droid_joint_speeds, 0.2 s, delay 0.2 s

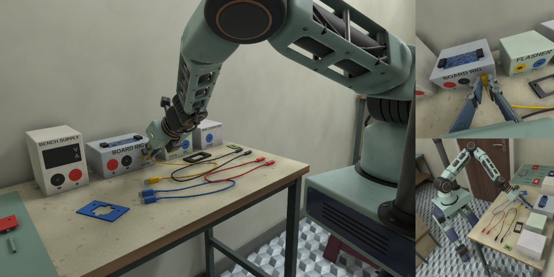R joints -94 63 -65 118 150 23 88, 551 351 57, 78 20 -59, 27 -96 2, 15. Torso joints 263. Camera -279 525 340, 88 -39 -28, -42 -91 -4

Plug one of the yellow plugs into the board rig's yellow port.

[-0.09, 0.04, -0.04, 0.09, 0.03, 0.05, 0.03, 0.94, 0.001]
